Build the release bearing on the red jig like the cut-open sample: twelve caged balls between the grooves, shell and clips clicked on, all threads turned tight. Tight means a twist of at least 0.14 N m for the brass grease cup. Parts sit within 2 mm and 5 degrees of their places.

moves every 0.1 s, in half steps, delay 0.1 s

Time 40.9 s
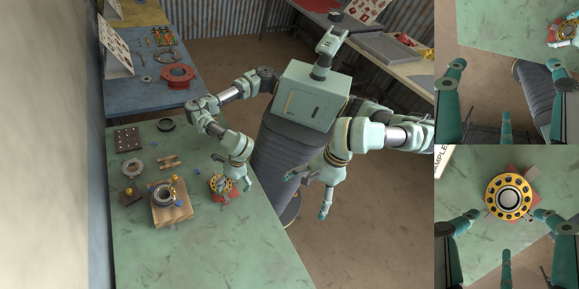C549 R531708379500600500582500557105t500440647i552530647m447530647e492663437 L583650341500600500410500544142t500582647i571459647m429459647e646607362

B485458575
B486461568
B487467559
B489473548
B492481535
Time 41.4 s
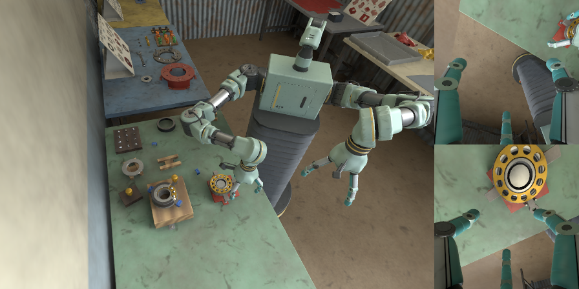C549 R541709375500600500566500575105t500440647i552530647m447530647e489663422 L600650352501600500402500521142t500582647i571459647m429459647e657608388

B495489520
hold
hold
hold
hold
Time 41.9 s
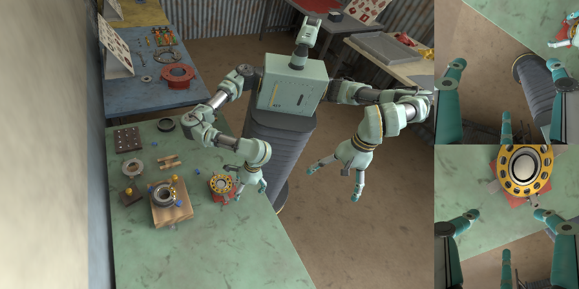C549 R544709375500600500562500578105t500440647i552530647m447530647e490663417 L605650354500600500401500516142t500582647i571459647m429459647e660608395

hold
R481498515500502500500t500507500i498499500m502499500
R460498527500504500500t500515500i491495500m509495500
R429500543500508500500m510495500
R404502559500510500500t500507500i491495500m510495500
